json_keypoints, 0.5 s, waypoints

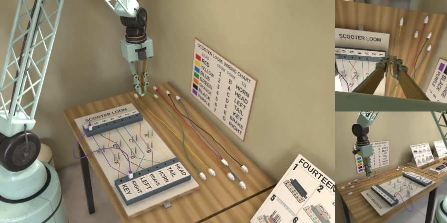R 652 -168 155, -1 -10 -99, 77 -63 5, 12. Camera -566 -784 1029, 75 30 -59, 39 -92 4
{"arm": {"points": [654.3, -156.5, 274.9, 640.3, -158.4, 154.7, 664.7, -178.4, 156.3]}}

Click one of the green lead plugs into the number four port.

{"arm": {"points": [582.4, -20.3, 217.7, 525.2, -77.4, 128.4, 541.0, -89.6, 128.3]}}
